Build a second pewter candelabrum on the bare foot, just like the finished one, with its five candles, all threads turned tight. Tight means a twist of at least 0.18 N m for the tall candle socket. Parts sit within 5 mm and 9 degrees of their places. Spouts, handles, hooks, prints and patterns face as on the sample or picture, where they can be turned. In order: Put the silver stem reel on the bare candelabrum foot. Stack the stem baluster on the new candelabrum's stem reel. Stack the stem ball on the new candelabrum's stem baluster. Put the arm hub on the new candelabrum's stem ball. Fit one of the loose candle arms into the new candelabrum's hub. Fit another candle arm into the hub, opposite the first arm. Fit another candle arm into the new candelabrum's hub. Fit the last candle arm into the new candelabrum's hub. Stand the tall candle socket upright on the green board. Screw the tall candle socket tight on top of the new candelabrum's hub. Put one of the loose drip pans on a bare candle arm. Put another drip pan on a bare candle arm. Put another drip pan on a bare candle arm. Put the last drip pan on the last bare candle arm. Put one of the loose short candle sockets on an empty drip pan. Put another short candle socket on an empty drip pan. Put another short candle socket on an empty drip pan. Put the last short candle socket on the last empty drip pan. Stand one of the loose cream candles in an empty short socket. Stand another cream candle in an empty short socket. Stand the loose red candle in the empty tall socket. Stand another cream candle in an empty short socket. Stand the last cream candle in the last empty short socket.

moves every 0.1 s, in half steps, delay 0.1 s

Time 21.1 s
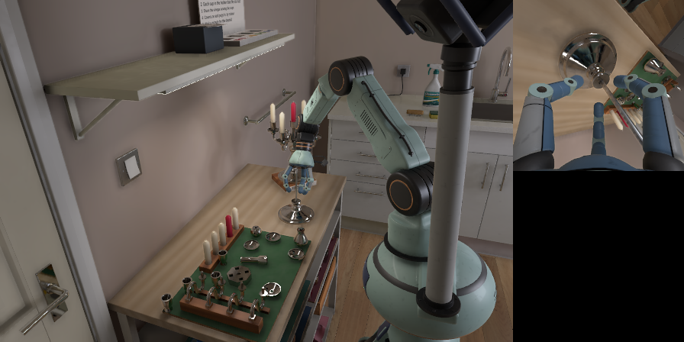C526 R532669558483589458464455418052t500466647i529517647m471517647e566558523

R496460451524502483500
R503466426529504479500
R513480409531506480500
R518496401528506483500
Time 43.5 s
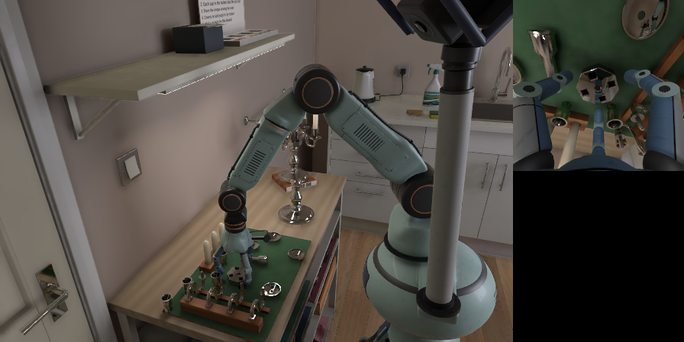C526 R478684464500600500445500416083t500451646i543525647m457525647e531553463

Rt500505500i496497500m504497500
R500504500t500505500i496497500m504498500
R500502500t500505500i496498500m505498500
Rt500505500i495498500m505498500
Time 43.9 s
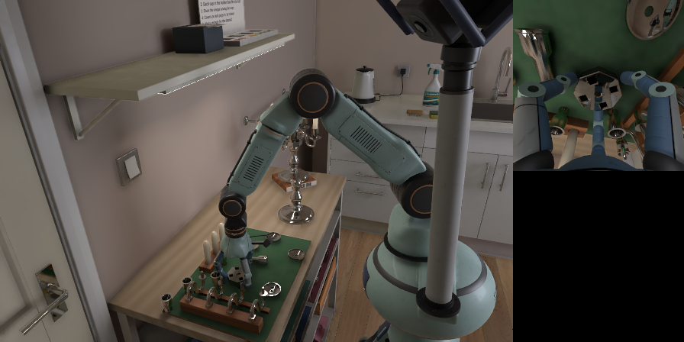C526 R478688464500600500445500416072t500457646i538522647m461522647e529555463

Rt500505500i495498500m501500500
Rt500499500i495497500
Rt500505499i493496498m508495498
Rt500515496i482489494m521487494
Rt500525492i471483488m531481488
Rt500527491i470482486m533480486
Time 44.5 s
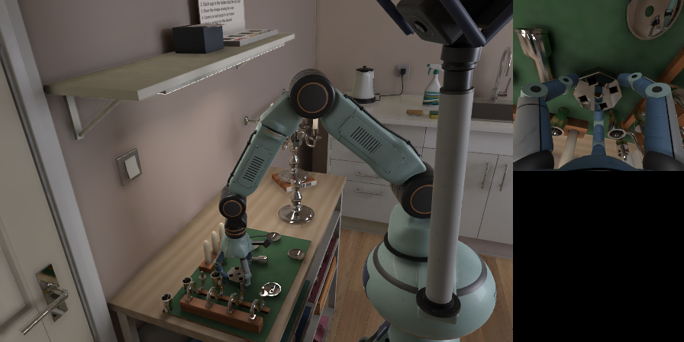C526 R478688464500600500445500416065t500460646i534520646m464521646e529555463

R500498500m531481486
hold
Rm531480487
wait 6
R500496500
hold
hold
R502484500i471482487m530479487
R501470504500502500500
R508462515500506500500
